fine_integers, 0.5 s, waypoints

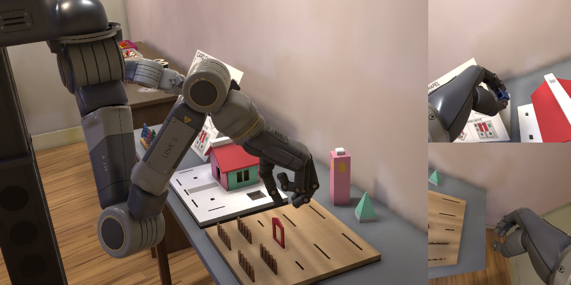R 331 -468 222, 0 0 -100, 91 -42 0, 14, tips 15 32 124, 24 61 125, 6 62 125, -10 41 66, -22 39 60. L 441 149 169, 39 -5 -92, -90 -23 -37, 15, tips 15 -31 124, 24 -61 126, 6 -61 125, -10 -41 61, -22 -40 55. Base. Camera -2 -1113 635, 29 88 -39, 93 -35 -9
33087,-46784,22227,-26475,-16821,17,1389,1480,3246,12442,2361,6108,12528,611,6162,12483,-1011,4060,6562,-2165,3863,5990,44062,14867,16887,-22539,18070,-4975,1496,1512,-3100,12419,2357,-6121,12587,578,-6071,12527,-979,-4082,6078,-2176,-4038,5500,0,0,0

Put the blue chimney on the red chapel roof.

33093,-46843,22174,-26464,-16815,6,1405,1480,3263,12457,2359,6114,12527,608,6122,12480,-1014,4061,6513,-2116,3911,5967,46370,5481,19776,-22036,21583,-1530,29,1544,-3474,12343,2313,-5928,12518,658,-5989,12489,-985,-4097,6066,-2151,-4036,5489,-8,-3,1
